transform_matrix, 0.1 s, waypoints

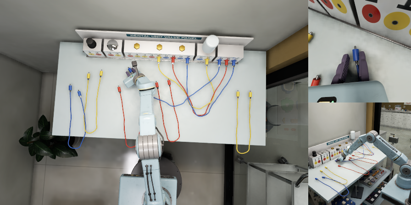R 774 172 15, 61 47 -64, 61 -79 -1, 25. Base. Camera 494 35 1264, 9 1 -100, 5 -100 0
matrix: 0.514 0.608 0.606 0.774 0.384 -0.794 0.471 0.172 0.767 -0.010 -0.641 0.015; gripper: 0.025
base: 0.000 0.000 0.000

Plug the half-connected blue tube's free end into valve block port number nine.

gripper: 0.000
